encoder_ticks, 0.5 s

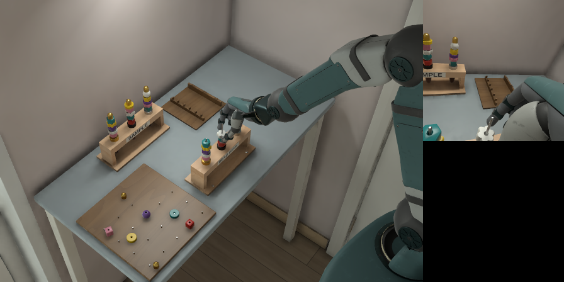R joints -3 16 129 -10 39, 571 58 130, 20 39 -90, 89 -45 0, 17, tips 15 23 125, 16 67 126, 6 44 72. Torso joints 581. Base. Camera -91 673 1090, 51 -44 -74, -64 -76 2
2016,2231,3518,1940,2487,17,15,23,125,16,67,126,6,44,72,581,0,0,2048

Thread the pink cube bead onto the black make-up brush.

2013,2194,3511,1984,2489,17,15,25,125,15,69,126,6,44,74,581,0,0,2048
